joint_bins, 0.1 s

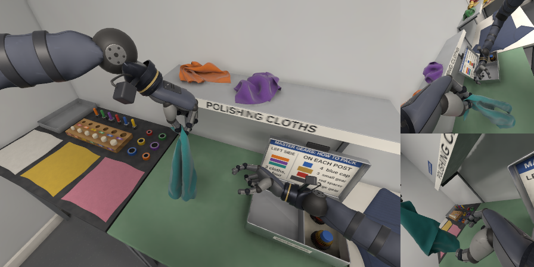R joints 11 57 -42 106 155 -22 -26, 452 -129 210, -10 98 -17, 99 10 0, 60, tips 15 9 125, 24 84 125, 6 84 125, -10 40 66, -21 39 59. L joints 117 40 -103 108 120 -52 -16, 461 43 422, 0 0 -100, -20 98 0, 0, tips 14 -43 124, 25 -48 125, 5 -49 125, -10 -43 56, -22 -42 51. Torso joints 804. Head 0 43. Camera 133 0 721, 73 0 -68, 0 -100 0

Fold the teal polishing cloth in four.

128 128 128 128 128 128 128 159 128 128 128 128 128 128 128 128 128 128 128 128 128 128 128 123 126 134 123 134 121 111 0 128 128 128 128 128 128 128 128 128 128 128 128 128 128 128 128 128 128
